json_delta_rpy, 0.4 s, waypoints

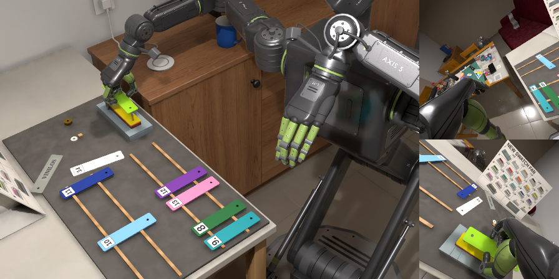R 294 -581 933, -2 -1 -100, 98 -18 -2, 19, tips 17 23 107, 17 69 108, 6 45 63, -10 42 56, -22 42 51. L 365 92 1192, 0 0 -100, -100 0 0, 96, tips 15 12 123, 21 -106 124, 4 -106 125, -13 -107 122, -28 -104 102. Base. Camera 1088 570 1945, -53 -54 -65, -67 74 -6

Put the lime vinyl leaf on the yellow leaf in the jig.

{"right": {"position": {"x": -1.1, "y": 1.6, "z": -6.5}, "rotation": {"roll": 1.5, "pitch": -1.5, "yaw": -0.5}, "grip": 0.04, "thumb": {"thumb_x": -0.3, "thumb_y": 4.0, "thumb_z": -1.9}, "index": {"index_x": 1.1, "index_y": -7.9, "index_z": -3.0}, "middle": {"middle_x": 0.0, "middle_y": 0.0, "middle_z": -0.1}, "ring": {"ring_x": -0.2, "ring_y": 0.2, "ring_z": -0.1}, "little": {"little_x": 0.6, "little_y": -0.8, "little_z": 0.6}}, "left": {"rotation": {"roll": -0.1, "pitch": 0.0, "yaw": 0.0}}}
